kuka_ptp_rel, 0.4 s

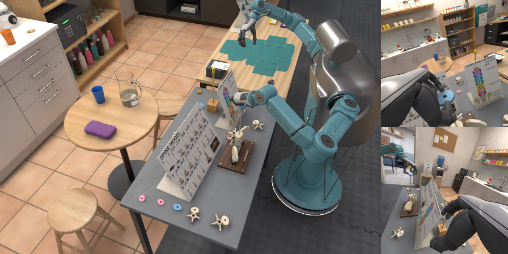R joints 114 73 -75 90 128 -79 -3, 489 -312 1117, -21 43 -88, 82 57 9, 58, tips 15 10 124, 24 83 125, 6 84 125. L joints 114 62 -80 108 101 -64 41, 523 195 1083, -12 -42 -90, -96 27 0, 17, tips 18 -25 106, 17 -69 107, 6 -45 63. Torso joints 219. Base. Camera 611 1241 1988, 11 -69 -71, -99 -12 -4

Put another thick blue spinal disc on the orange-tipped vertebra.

R: GRIP(58.8)
L: PTP_REL {A1 -0.62, A2 -0.10, A3 -0.17, A4 -0.10, A5 -0.07, A6 0.08, A7 -0.74}
L: GRIP(1.0)
